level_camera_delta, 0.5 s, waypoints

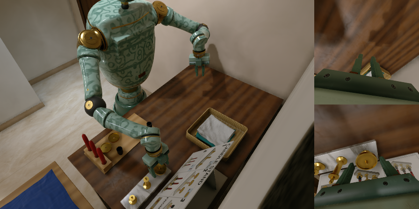R -6 833 407, 17 98 -14, 69 -2 73, 74. L 238 718 942, 15 98 -13, 95 -18 -25, 24. Base. Camera 897, -2 72 69, 100 2 0

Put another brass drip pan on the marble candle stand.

R499489501500500500500 L500500500
